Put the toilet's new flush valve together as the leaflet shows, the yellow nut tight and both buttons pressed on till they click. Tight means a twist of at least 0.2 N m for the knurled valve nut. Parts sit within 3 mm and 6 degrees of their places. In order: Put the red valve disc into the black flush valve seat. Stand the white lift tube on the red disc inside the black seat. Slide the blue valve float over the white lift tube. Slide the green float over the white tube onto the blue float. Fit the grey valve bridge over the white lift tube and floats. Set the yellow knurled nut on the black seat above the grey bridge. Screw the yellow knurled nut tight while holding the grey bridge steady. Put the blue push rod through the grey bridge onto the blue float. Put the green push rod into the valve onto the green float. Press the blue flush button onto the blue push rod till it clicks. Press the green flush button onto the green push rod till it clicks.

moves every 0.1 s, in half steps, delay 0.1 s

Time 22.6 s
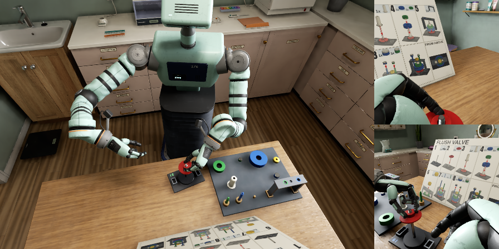C550 R461651348562567541555500417018t512518604i513560605m505537563e392649412 L502670339430571500501501600010t513476604i513446605m505462553e567688408

L502562502
L502560502
L500548502
L500532502
L502516502
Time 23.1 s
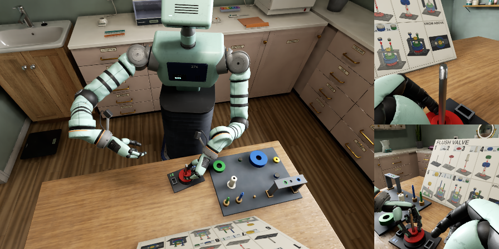C550 R461651348562567541555500417018t512518604i513560605m505537563e392649412 L502685339430571500501501600010t513476605i513446605m505462553e570693415

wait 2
Lt501493498i501507498
Lt500498499i500502499
Lt500501500i500499500
Lt500501500i500499500
Lt500502500i500498500
Lt500502500i500498500
Lt500506500i500494500m500500501
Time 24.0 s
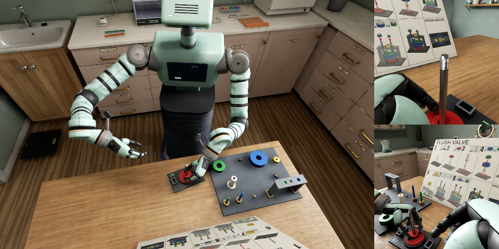C550 R461651348562567541555500417018t512518604i513560605m505537563e392649412 L502686339430571500501501600013t513479604i513444605m505462553e570693415

Lt499507500i500494500m500501505
Lt499507500i500495500m500502506
Lt499505500m500501506
L503494503m500500505
L513480503
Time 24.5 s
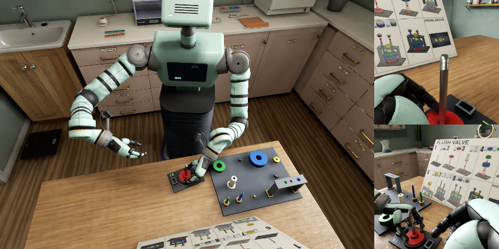C550 R461651348562567541555500417018t512518604i513560605m505537563e392649412 L502685339430571500501501600023t513487604i513437605m505464560e570693415

L523466501t500499500
L529460502t500497500m500500501
L537460500t500499500i500499500m500500501
L553462498500496500500t500499500
L571464496500490500500i500499500
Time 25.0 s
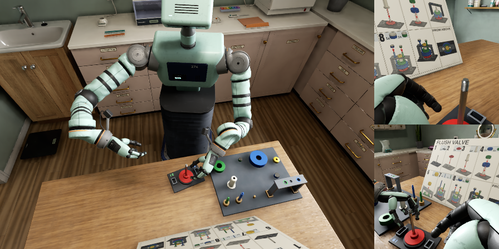C550 R461651348562567541555500417018t512518604i513560605m505537563e392649412 L510677339430571500500501600023t513485605i513437605m505464562e574691412

L585466495500488500500
L595468493500488500500
L599468492500488500500e548484503
L599468494502488500500e546482504
L597468494502488500500e548480505
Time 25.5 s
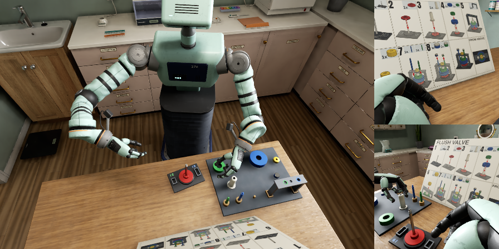C550 R461651348562567541555500417018t512518604i513560605m505537563e392649412 L538667336430571491488500599023t513485605i513436605m505463562e590686413

L595470493500488500500e544480506
L582484490500488498500
L559500489500488498500
L525514492
L495520497
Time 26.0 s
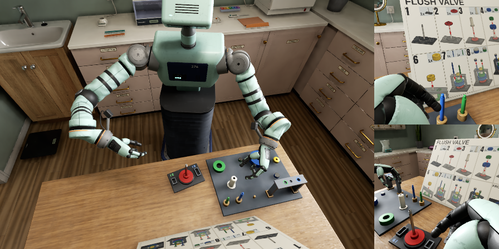C550 R461651348562567541555500417018t512518604i513560605m505537563e392649412 L556666333432572485478500598023t513485605i513436605m505463562e598684416

L487514499
hold
hold
hold
L492512500
L481526498
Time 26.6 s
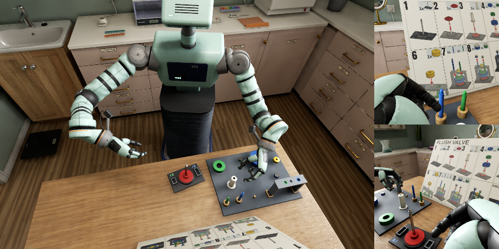C550 R461651348562567541555500417018t512518604i513560605m505537563e392649412 L554668332432572484478500598023t513485605i513436605m505463562e596685417

L477530497
L479528497
L483522498e474514504
L487516499
L492508500
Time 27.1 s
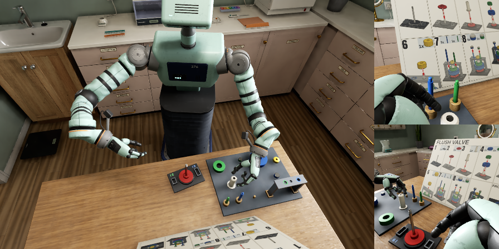C550 R461651348562567541555500417018t512518604i513560605m505537563e392649412 L549677331432572485478500598023t513485605i513436605m505463562e591689419

hold
L500496502
Lt500497500i500503500
Lt500495500i500505500
Lt500495500i500505500
Lt500495500i500505500
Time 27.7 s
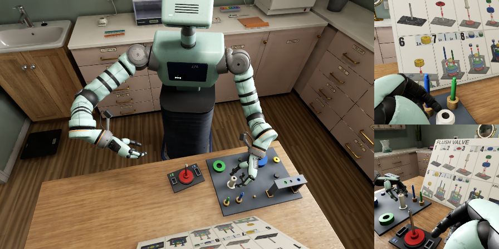C550 R461651348562567541555500417018t512518604i513560605m505537563e392649412 L548677331432572484478500598020t513483605i513438605m505463562e591690419

Lt500496500i500505500
Lt500496500i500505500
Lt500496500i500505500
Lt500496500i500505500
Lt500499500i500502500
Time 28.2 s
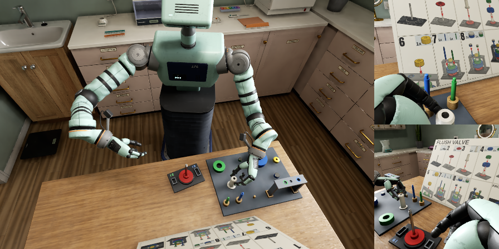C550 R461651348562567541555500417018t512518604i513560605m505537563e392649412 L548677331432572484478500598010t513477605i513446606m505463562e591690419

Lt500494498i501506498m500500499
Lt501488497i502512496m500500497
Lt501485495i502515495
Li502514495m500500497
Lt501484495i502515495m500500497
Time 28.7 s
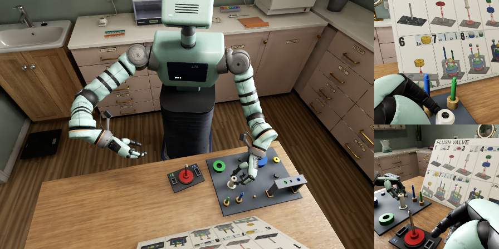C550 R461651348562567541555500417018t512518604i513560605m505537563e392649412 L548677331432572484478500598008t513476604i513447605m505463559e591690419

hold
Lt501485496m500500497
hold
L500494502
L498478502m500500498
L493462504
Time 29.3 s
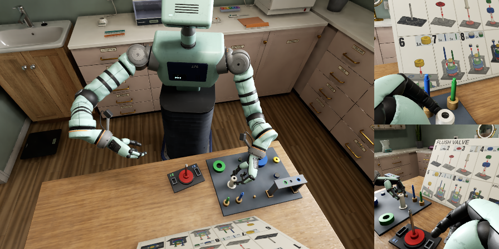C550 R461651348562567541555500417018t512518604i513560605m505537563e392649412 L548677331432572485478500598008t513476604i513447605m506463556e591689419

L473454508500504502500
L451450511500508502500m500499498
L431446514500510500500
L419444514500512500500
L417444515500514500500e462474451
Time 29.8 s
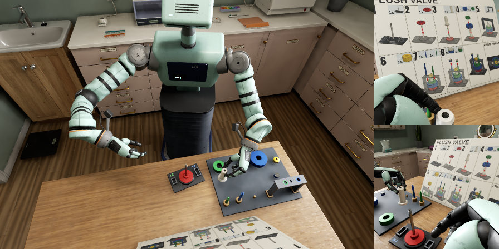C550 R461651348562567541555500417018t512518604i513560605m505537563e392649412 L535664333431571489484500599008t513476604i513447605m506462553e589684411

L418444517500514500500e456472452
L418442517500514500500e456468452
L418442517500514500500
L420448516500512502500
L427458514498512502500
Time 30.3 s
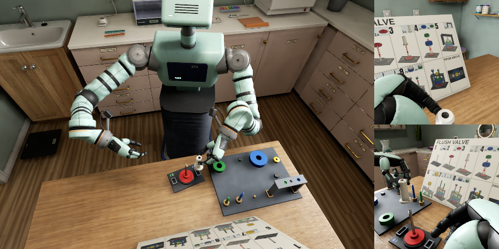C550 R461651348562567541555500417018t512518604i513560605m505537563e392649412 L509648338430572499498499600008t513476604i513447605m506462553e575673395

L453488511
L481514506500504500500
L497514503
hold
L501498504
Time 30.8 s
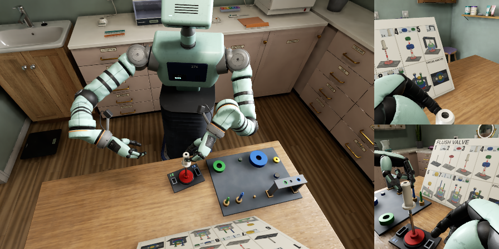C550 R461651348562567541555500417018t512518604i513560605m505537563e392649412 L503649339430572501502500600008t513476604i513447605m506462553e572673394

hold
hold
L502500502
L503506503
L503508503
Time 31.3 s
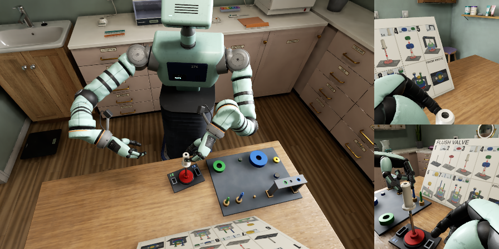C550 R461651348562567541555500417018t512518604i513560605m505537563e392649412 L503649339430571502502500600008t513476604i513447605m506462553e572673394

L500506502
L500506502
L503506503
L503502503
hold
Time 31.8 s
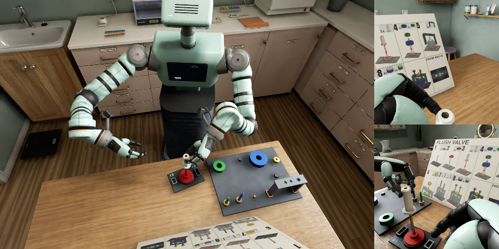C550 R461651348562567541555500417018t512518604i513560605m505537563e392649412 L503652339430571501502500600008t513476604i513447605m506462553e572675396

hold
L500512502
L500530502e492524518
L502542502
L500550502
L500554502
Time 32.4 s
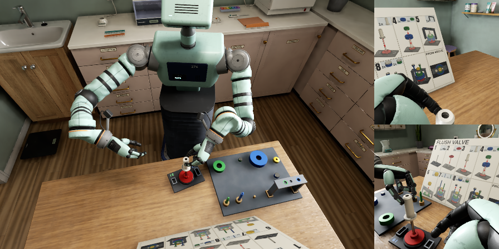C550 R461651348562567541555500417018t512518604i513560605m505537563e392649412 L503660339430571502502500600008t513476604i513447605m506462553e572681401

L502554502
L502542502
L502526502
L500512502
hold
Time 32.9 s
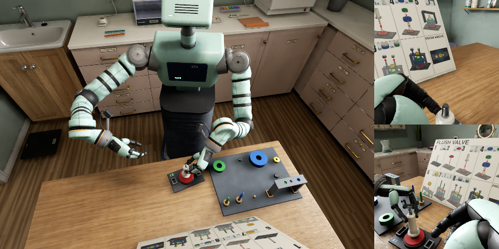C550 R461651348562567541555500417018t512518604i513560605m505537563e392649412 L503671339430571501502500600008t513476604i513447605m506462553e572686406

hold
Lt501488497i502511497
Lt500496499i500504499
Lt500501500i500499500
Lt500501500i500499500
Lt500502500i500498500
Lt500502500i500498500
Lt500506500i500494500m500500501
Lt500506500i500493500m500501505
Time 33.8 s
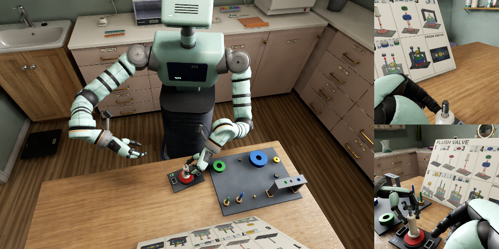C550 R461651348562567541555500417018t512518604i513560605m505537563e392649412 L503672339430572501502500600014t513480605i513443606m506462553e572687407

Lt500504500m500502506
Lm500501506
Lm500500505
hold
L504494501
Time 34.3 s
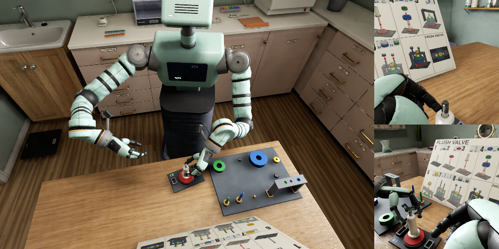C550 R461651348562567541555500417018t512518604i513560605m505537563e392649412 L503672339430571501502500600020t513484605i513438606m506464561e572686407

L515478503m500500501
L526464504t500502500i500498500
L541466507500498500500t500507500i500493500
L556472512500496498500t500513500i500487500
L578484519499496496500t500517500i500484500
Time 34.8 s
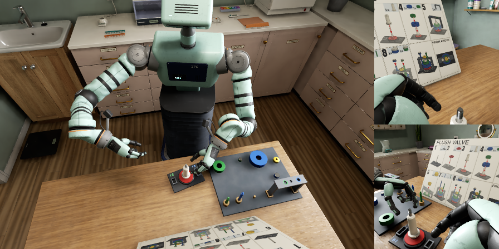C550 R461651348562567541555500417018t512518604i513560605m505537563e392649412 L510666340430572501501500600026t512487605i513434606m506464562e576684405

L596496527501494496500t500518499i500483499e560506531
L604500532501494496500t500516498i500486498e563506541
L604500532501494494500e567502544
L604500532501494494500e568498546
L603502530501494496500e563496551
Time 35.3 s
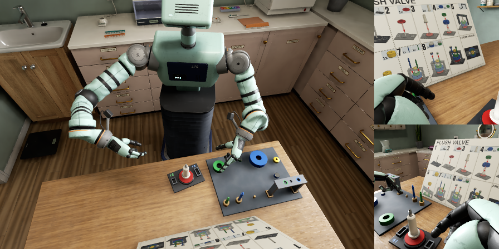C550 R461651348562567541555500417018t512518604i513560605m505537563e392649412 L539666348434575496494500600060t512510603i512412604m506464562e597685417

L605502529501492496500e559494554
L606502531501492494500e554494556
L604502532503494493500e547492555
L604500532503494493500e541490554
L606502531501492494500e535492556
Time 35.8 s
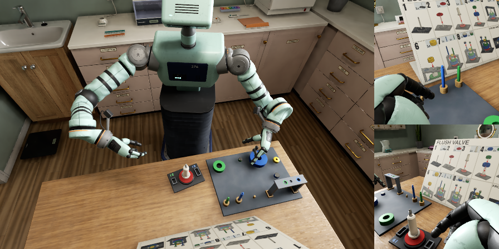C550 R461651348562567541555500417018t512518604i513560605m505537563e392649412 L569667356438578492487500599061t512511603i512412604m506464562e612683433

L601506530501492494500e528494553
L586516526501494496500e514502544
L564526520501494496500e498512537
L527532510
L497532503
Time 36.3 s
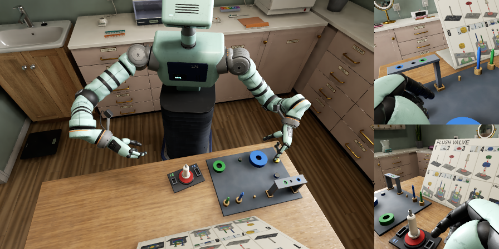C550 R461651348562567541555500417018t512518604i513560605m505537563e392649412 L588672361442580489481500598061t512511603i512412604m506464562e614685446

L492520500
L496504501
hold
hold
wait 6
L489514498
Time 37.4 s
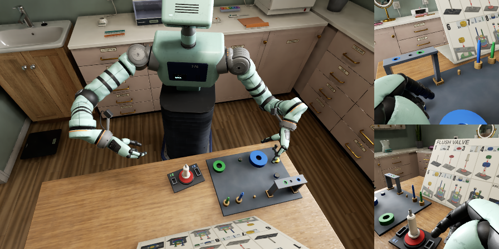C550 R461651348562567541555500417018t512518604i513560605m505537563e392649412 L587675361442581489481500598061t512511603i512412604m506464562e613687446

L479532497
L476538495e465528498
L476536495e465528498
L481528498e471520500
L486520501e478512501
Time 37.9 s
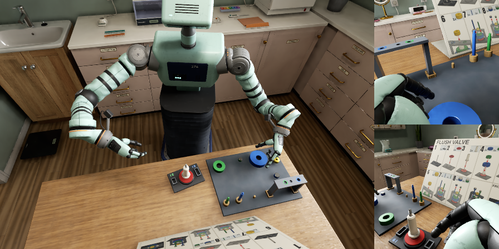C550 R461651348562567541555500417018t512518604i513560605m505537563e392649411 L582685359442581489481500598061t512511603i512412604m506464562e605693447

L492510502
hold
hold
Lt500492501i500507501
Lt500490501i500509501
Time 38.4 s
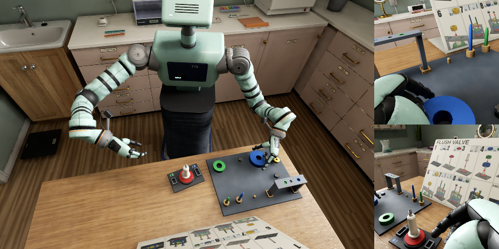C550 R461651348562567541555500417018t512518604i513560605m505537563e392649412 L580687359442581489481500598060t512511603i512412604m506464562e603694448

Lt500491501i500508501
Lt500493500i500506500
Lt500494501i500505501
Lt501487501i501513501m500500499
Lt501479501i501521501m500500497
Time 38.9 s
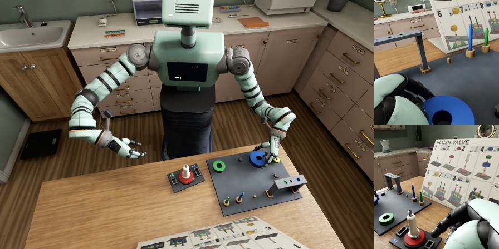C550 R461651348562567541555500417018t512518604i513560605m505537563e392649412 L580687359442581489481500598047t513502604i513420605m506464562e603694448

Lt501476500i501523500
Li501523500m500500497
Lt501476499m500500497
hold
Lm500500497
hold
L500494502
L498478500t500477499m500500498
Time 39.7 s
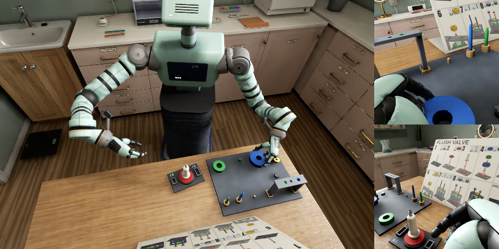C550 R461651348562567541555500417018t512518604i513560605m505537563e392649412 L580687359442581489481500598045t513500604i512421605m506463555e603694448

L494460499
L477450497500504498500
L457442491500506500500m500499499e518474451
L444434486500508500500e514470435
L432430483500510500500e514462425
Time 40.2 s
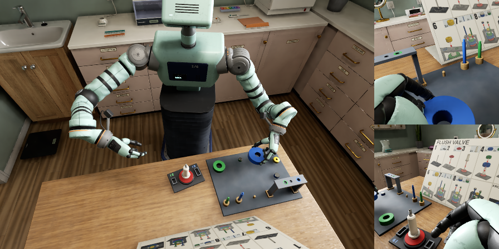C550 R461651348562567541555500417018t512518604i513560605m505537563e392649412 L574675358442581491484500599046t512501604i512422605m506463553e609687437

L429428483500510500500e511454422
L429426483500510502500e504450419
L427428484498510502500e496450417
L422436483498510500500e484452420
L415454478500510500500e464464424
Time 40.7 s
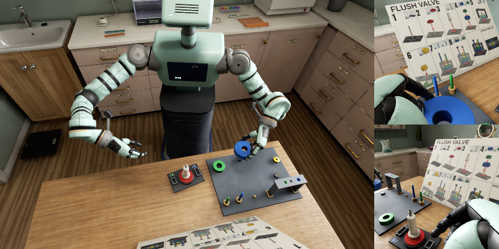C550 R461651348562567541555500417018t512518604i513560605m505537563e392649411 L555658353442581496493500600046t512501604i512421605m506463553e611676420

L406472476500510502500e448478432
L402486477498510502500e437492440
L402494477498510502500e428500447
L400500475498512502500e422504454
L400504475498510500500e419502461
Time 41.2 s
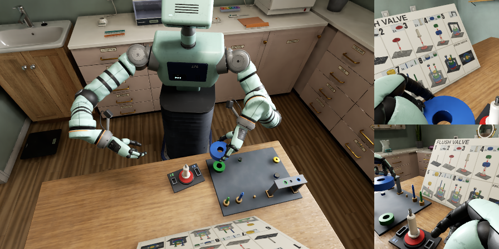C550 R461651348562567541555500417018t512518604i513560605m505537563e392649412 L530652346442581502502499600046t512501604i512422605m506463553e597669401

L402506477498510500500e421502467
L407510480498510502500e424504474
L429526485498506502500e441516491
L455542492498504500500
L479542497
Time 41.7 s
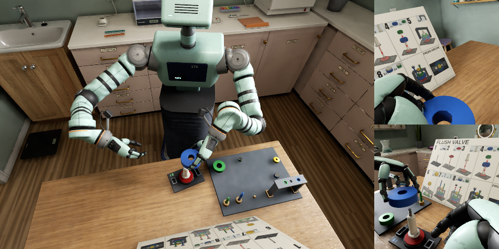C550 R461651348562567541555500417018t512518604i513560605m505537563e392649412 L505656340442581507511500599046t512501604i512422605m506463553e578670393

L496532501
L500516502
hold
hold
hold
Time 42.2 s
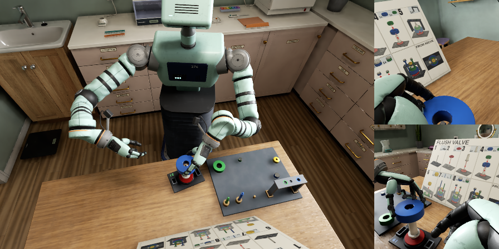C550 R461651348562567541555500417018t512518604i513560605m505537563e392649412 L502663339442581507512500599046t512501604i512422605m506463553e576675396

L502500502
L502504502
L501504504
L501504504
L500506502
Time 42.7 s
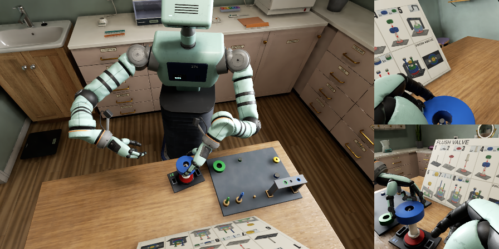C550 R461651348562567541555500417018t512518604i513560605m505537563e392649412 L502665339442581507512500599046t512501604i512422605m506463553e576675397

L502508502
L502506502
L500506502
hold
hold
